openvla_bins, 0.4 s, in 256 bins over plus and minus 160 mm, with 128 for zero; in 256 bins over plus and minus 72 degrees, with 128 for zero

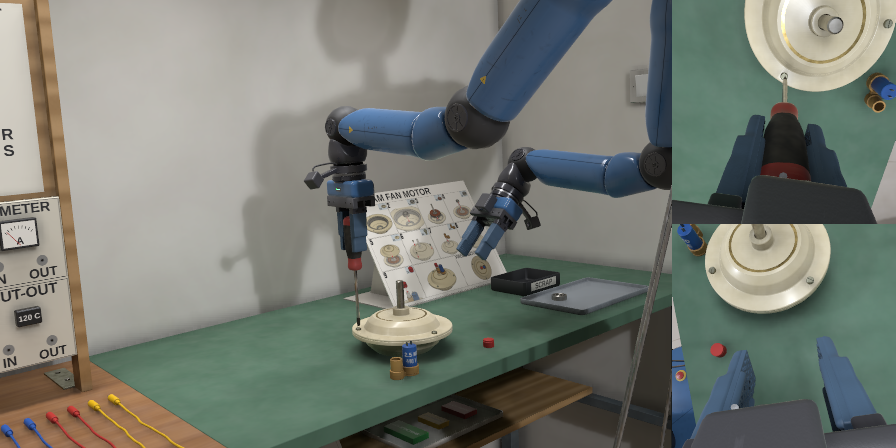R 285 54 1483, -54 81 -21, -47 -9 88, 50. L 33 38 1361, 7 99 13, 51 8 -86, 30. Base. Camera 438, -6 -99 -14

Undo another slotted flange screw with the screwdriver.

128 128 128 128 128 128 136 128 129 128 128 131 128 0 128 128 128
